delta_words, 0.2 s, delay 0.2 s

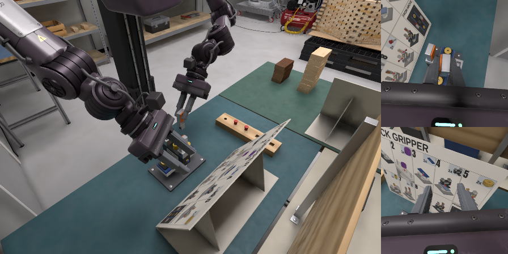R -15 368 286, 71 68 -17, -24 0 -97, 45. L -36 424 511, -37 71 -60, -85 0 52, 16. Base. Camera 1455, -1 68 73, 100 2 0

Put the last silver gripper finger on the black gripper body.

R near 1 tipaway 0 L left 51 down 28 near 6 cw 12 close 16 B500500500
